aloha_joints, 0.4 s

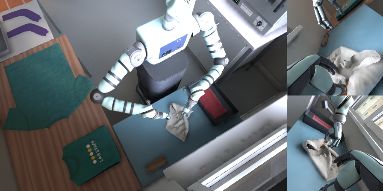R joints 27 78 -43 124 86 -49 6, 373 -239 128, 0 0 -100, 58 82 0, 66, tips 13 -1 105, 18 78 106, 3 78 105. L joints 48 22 -63 97 57 -69 39, 409 -64 63, -1 0 -100, -54 84 0, 37, tips 13 -15 105, 18 -64 106, 3 -64 105. Torso joints 312. Base. Camera 542 -439 1258, -30 14 -94, 50 86 -3
[0.838, 0.382, -1.095, 1.688, 0.990, -1.208, 0.677, 0.45, 0.013, -0.015, 0.105, 0.018, -0.064, 0.106, 0.003, -0.064, 0.105, 0.465, 1.358, -0.753, 2.169, 1.508, -0.855, 0.110, 0.82, 0.013, -0.001, 0.105, 0.018, 0.078, 0.106, 0.003, 0.078, 0.105, 0.312, 0.000, 0.000, 0.000]

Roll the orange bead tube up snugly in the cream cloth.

[0.844, 0.415, -1.064, 1.856, 0.997, -1.396, 0.899, 0.46, 0.013, -0.015, 0.105, 0.017, -0.063, 0.106, 0.003, -0.065, 0.105, 0.465, 1.359, -0.752, 2.170, 1.507, -0.855, 0.112, 0.83, 0.013, -0.001, 0.104, 0.018, 0.078, 0.106, 0.004, 0.079, 0.105, 0.312, 0.000, 0.000, 0.000]
